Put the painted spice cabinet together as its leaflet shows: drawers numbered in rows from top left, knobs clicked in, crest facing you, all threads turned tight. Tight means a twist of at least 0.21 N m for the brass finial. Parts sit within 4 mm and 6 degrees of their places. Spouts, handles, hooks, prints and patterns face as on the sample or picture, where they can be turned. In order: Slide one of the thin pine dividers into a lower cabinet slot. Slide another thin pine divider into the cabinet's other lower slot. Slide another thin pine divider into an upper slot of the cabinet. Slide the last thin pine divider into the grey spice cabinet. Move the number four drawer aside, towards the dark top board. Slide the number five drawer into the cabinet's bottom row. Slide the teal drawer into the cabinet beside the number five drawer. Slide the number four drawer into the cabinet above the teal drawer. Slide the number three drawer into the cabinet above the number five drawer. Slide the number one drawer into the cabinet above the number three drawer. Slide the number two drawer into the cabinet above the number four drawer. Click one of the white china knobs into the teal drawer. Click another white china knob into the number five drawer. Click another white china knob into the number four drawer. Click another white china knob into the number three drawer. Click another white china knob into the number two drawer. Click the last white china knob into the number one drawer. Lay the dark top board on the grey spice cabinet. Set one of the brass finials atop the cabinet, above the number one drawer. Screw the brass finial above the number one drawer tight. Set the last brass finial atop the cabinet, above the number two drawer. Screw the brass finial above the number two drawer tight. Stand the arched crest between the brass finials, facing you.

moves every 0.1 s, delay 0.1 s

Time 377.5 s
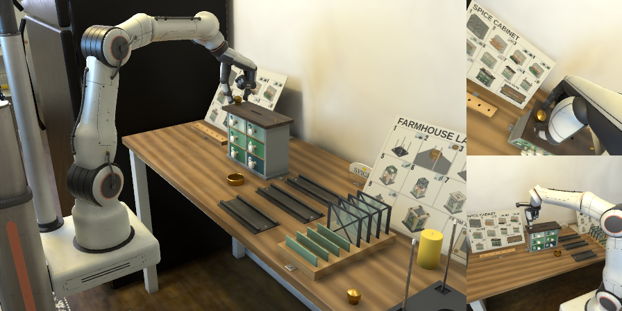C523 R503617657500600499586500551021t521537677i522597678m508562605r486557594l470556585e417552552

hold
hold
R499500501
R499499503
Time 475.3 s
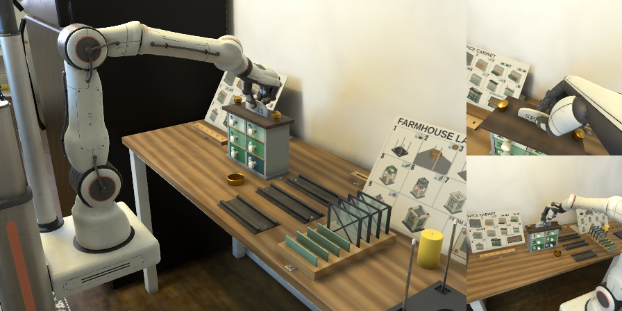C523 R519615633497592539585482549005t523553676i535579679m510579678r486561579l469560572e407549535

Rt499491500i499509500m500509500r500500504l500500503
Rt498486500i499512500m500513500r500496508l501497507
Rt499490500m499510500r500498505l502495506
Rt499496500r500498508l501498506
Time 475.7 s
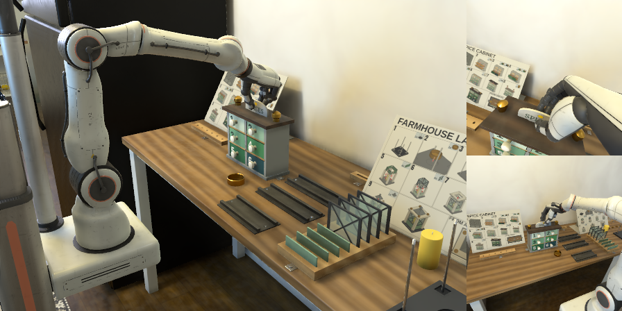C523 R519616633497592539585482549026t522542676i534590678m510590678r486559585l469557577e407549535

Rr500499507l500501504
Rl500501504
hold
Rr500500501
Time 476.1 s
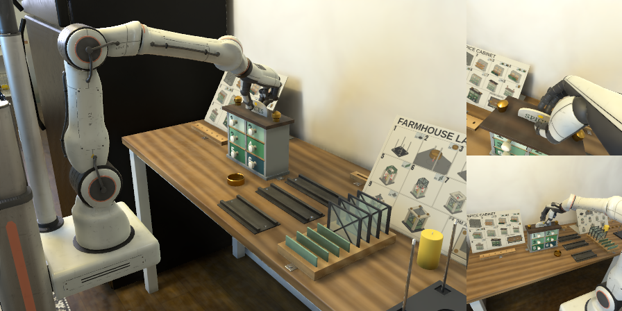C523 R519616633497592539585482549030t521541676i534592679m509592678r486557593l469557582e407549535

Rl501499501
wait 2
R499496500l500500501
R499489501
R499481500500499500500
R498475499
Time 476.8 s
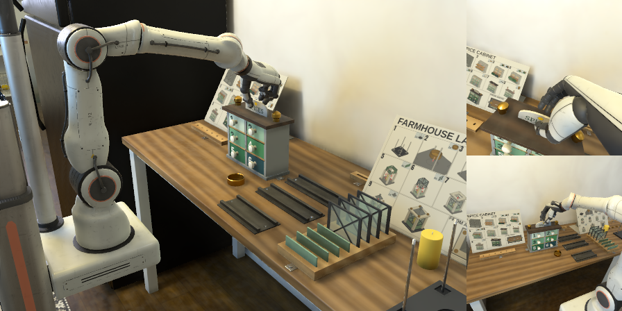C523 R519613634497592539585482549030t521541676i534592679m509592678r486557594l470556585e407549535

R493473495
R485473490
R479474486
R475474484
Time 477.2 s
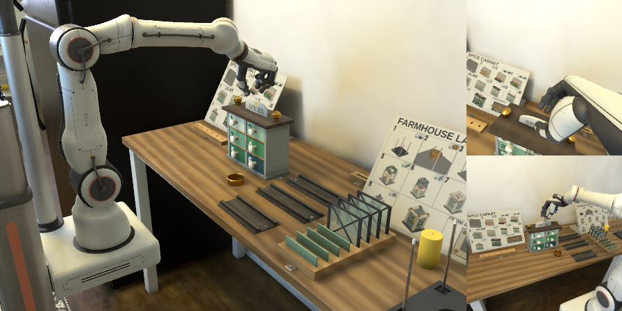C523 R514601631497592539585482549030t521541676i534592679m509592678r486557594l470556585e403549533

R481481488
R491492494
hold
R500500500
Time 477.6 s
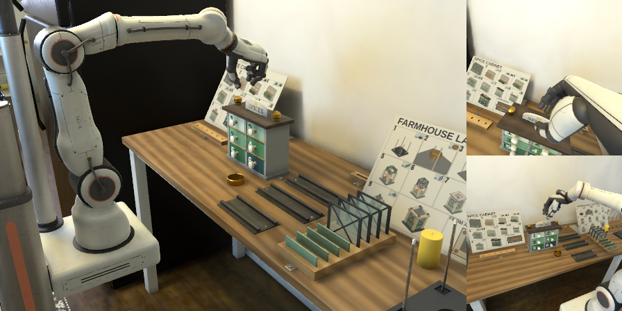C523 R508595627497592539585482549030t521541676i534592679m509592678r486557594l470556585e396549528

hold
hold
hold
hold
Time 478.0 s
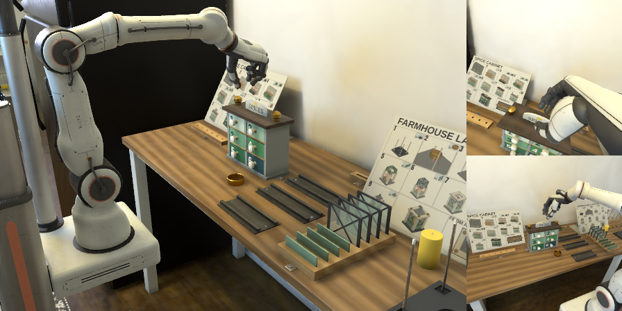C523 R508595627497592539585482550030t521541676i534592679m509592678r486557594l470556585e396549528

hold
hold
hold
hold
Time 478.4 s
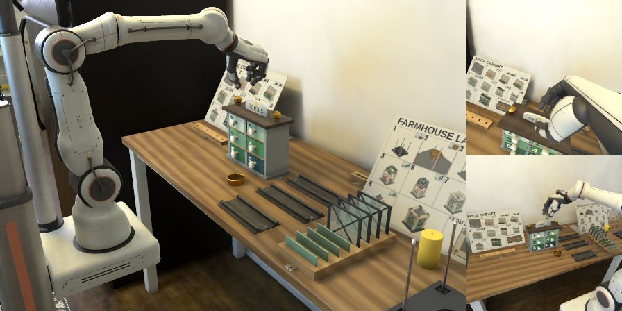C523 R508595627497592539585482550030t521541676i534592679m509592678r486557594l470556585e396549528

hold
hold
hold
hold
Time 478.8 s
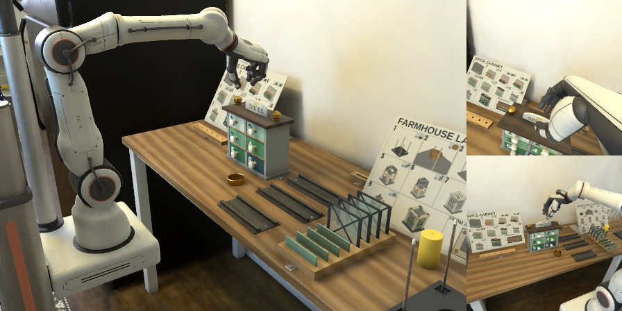C523 R508595627497592539585482550030t521541676i534592679m509592678r486557594l470556585e396549528

done
